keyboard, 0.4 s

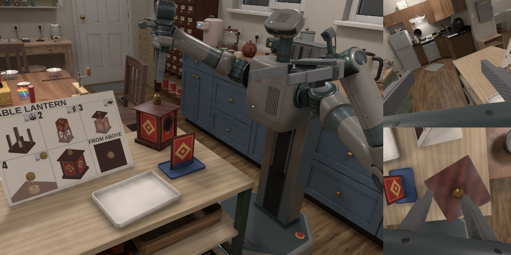R -121 328 1179, -10 99 -12, -31 8 95, 55. L 196 178 693, -90 7 -42, -40 19 90, 128. Base. Camera 626, 2 42 91, 100 -4 0

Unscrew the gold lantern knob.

R> a8 f15 w10 i4 e3 l4
